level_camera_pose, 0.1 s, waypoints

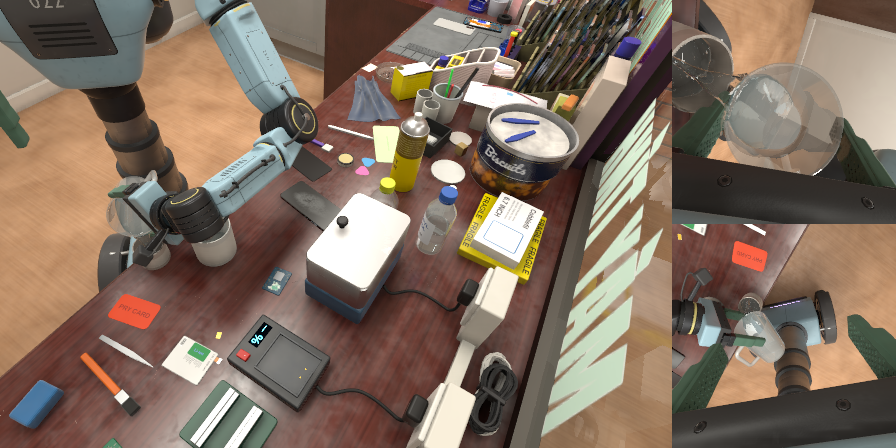R -439 313 365, 0 100 0, -97 0 -23, 110. L -362 569 473, -77 49 41, -44 -87 21, 90. Camera 677, 4 78 63, 100 -5 0
R390578341500600500403500477110 L409642368423549541456413521090

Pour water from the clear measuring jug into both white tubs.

L409640370426559533451419533080
